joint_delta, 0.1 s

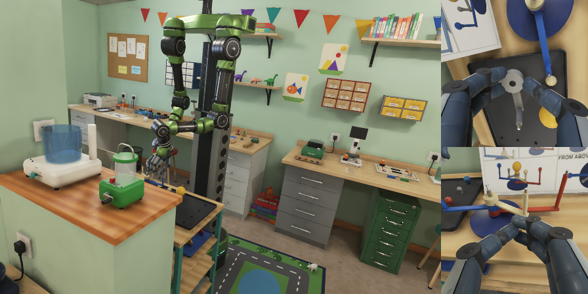R joints -12 -24 67 108 -52 -33, 334 -60 828, 86 34 -37, 37 -93 0, 0, tips 0 -3 144, 12 5 146, -12 5 146. L joints -15 -5 94 7 -112 11, 412 125 889, 28 -6 -96, -96 5 -28, 19, tips 0 18 144, 12 -18 146, -12 -18 146. Torso joints 800. Base. Camera 1191 1171 1443, -74 -61 -29, -66 75 11

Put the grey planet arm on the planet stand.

R501500500499499500501t500501500i500499500m500499500 L456526498688517813485t500492497i500508498m500506498 B500500500
